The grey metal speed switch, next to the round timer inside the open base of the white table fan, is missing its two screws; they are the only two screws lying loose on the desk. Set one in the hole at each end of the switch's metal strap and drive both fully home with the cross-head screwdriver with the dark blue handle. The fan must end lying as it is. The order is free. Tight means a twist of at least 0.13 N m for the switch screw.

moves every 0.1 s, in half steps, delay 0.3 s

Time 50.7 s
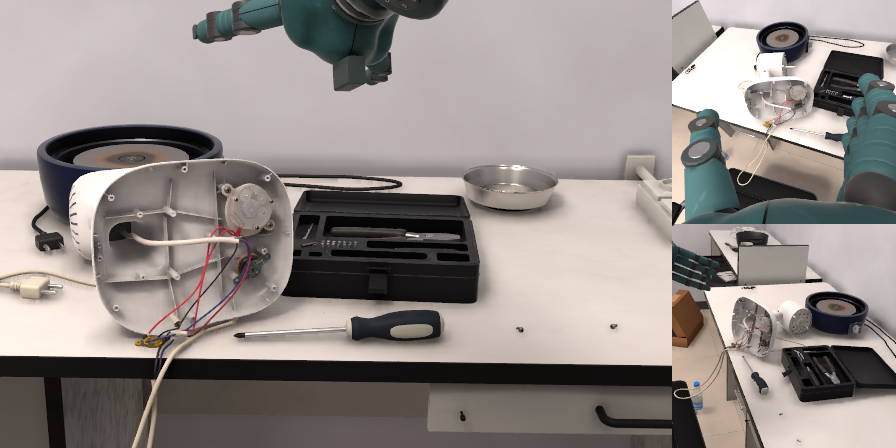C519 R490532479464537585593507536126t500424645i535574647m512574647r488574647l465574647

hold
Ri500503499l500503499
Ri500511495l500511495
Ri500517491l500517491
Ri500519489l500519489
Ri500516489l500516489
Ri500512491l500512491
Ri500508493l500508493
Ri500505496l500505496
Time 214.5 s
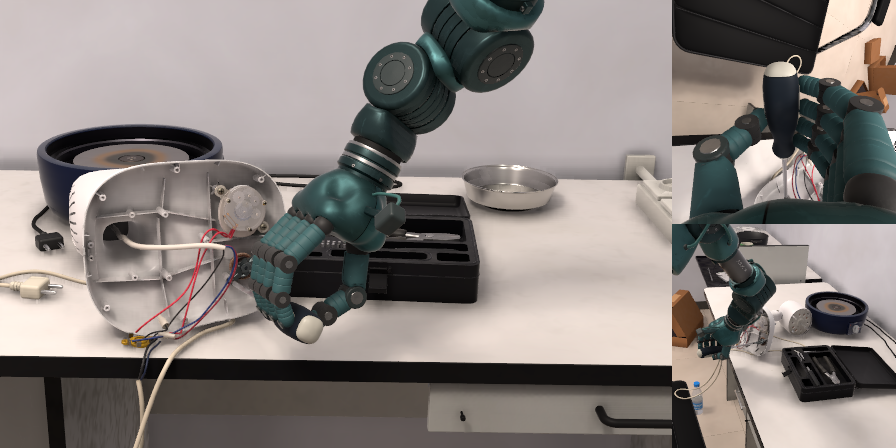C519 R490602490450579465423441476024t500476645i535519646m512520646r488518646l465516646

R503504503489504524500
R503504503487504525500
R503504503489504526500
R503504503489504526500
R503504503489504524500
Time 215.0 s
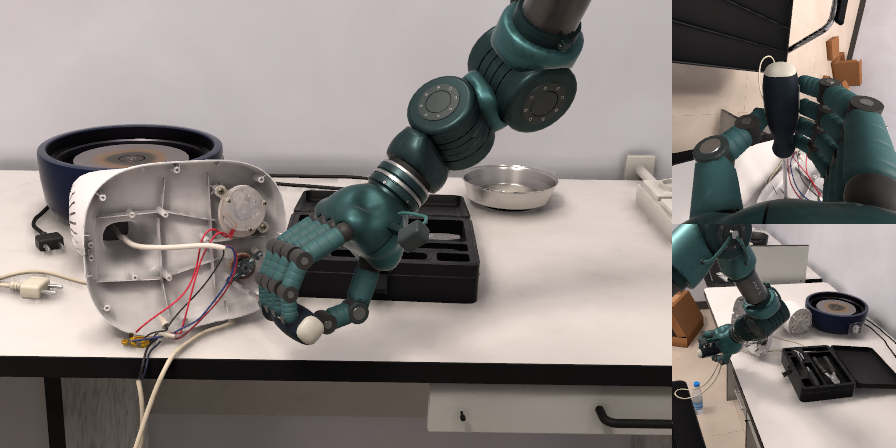C519 R490602490435564460436425484024t500476645i535519646m512520646r488518646l465516646

R501504502489504524500
R501504502489504524500
R501504502489504526500
R503504503489504526500
R501504502489504526500
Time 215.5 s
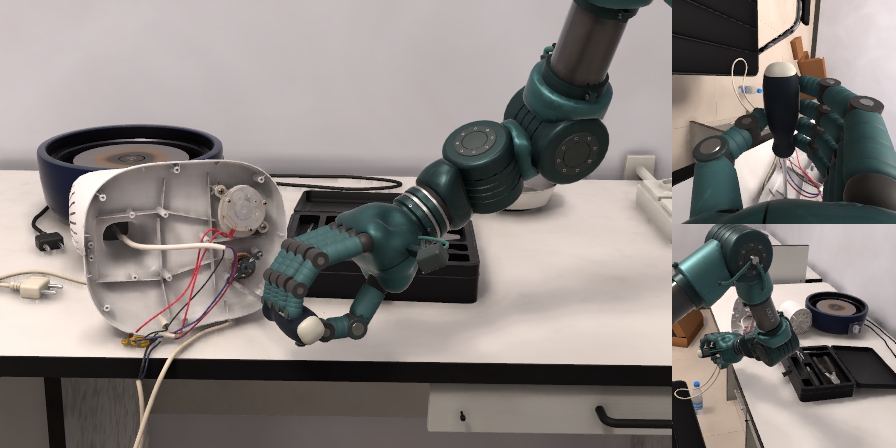C519 R491603490422545457453412494024t500476645i535519646m512520646r488518646l465516646

R501506502489504524500
R501504502490502522500
R499502502494502515500
hold
hold
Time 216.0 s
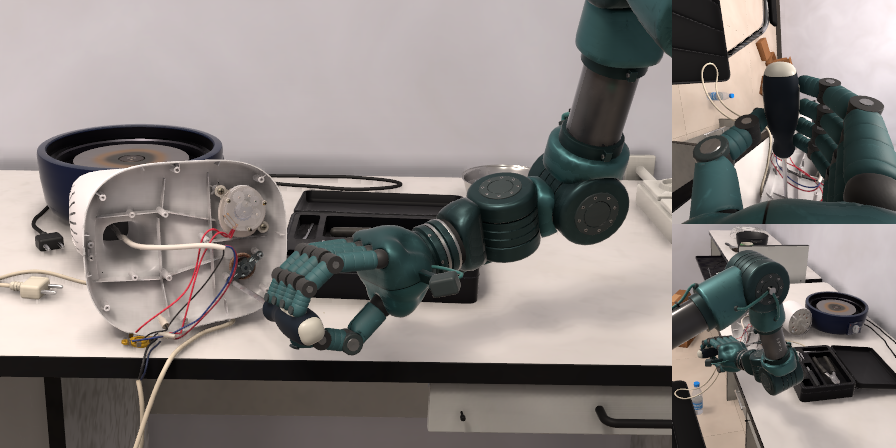C519 R491603491413524457471404504024t500476645i535519646m512520646r488518646l465515646

R499502502499500502500
hold
hold
hold
R501500498
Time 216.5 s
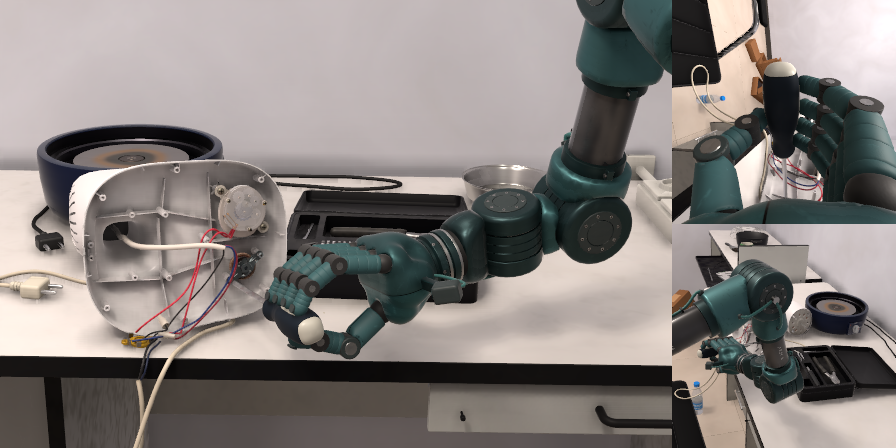C519 R491603491412521457474403505024t500476645i535519646m512520646r488518646l465516646

R501500496
R501500496
R501500498501498498500i500489497r500489496l500490496
R501498498506496487500
R499496498511496476500
R498494499515496469500
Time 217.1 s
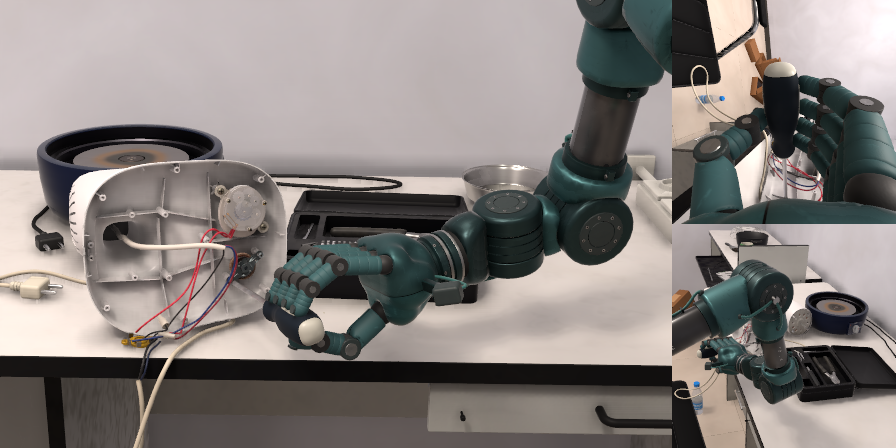C519 R491603490412521457474404505024t500476645i535519646m512520646r488518646l465515646

R498494499515494467500
R496494499515494467500
R496494499515494467500
R496494499515494467500
R496494499515494467500
